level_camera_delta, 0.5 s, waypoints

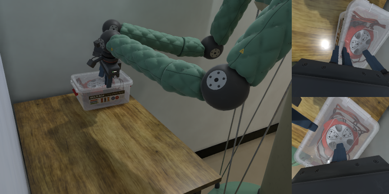R -190 442 1135, -23 94 -26, -95 -15 28, 0. L -148 447 1039, -13 95 28, -43 -31 85, 11. Camera 1326, 1 44 90, 100 -3 0

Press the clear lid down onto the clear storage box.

R500506499500500500503 L500499500501500500489
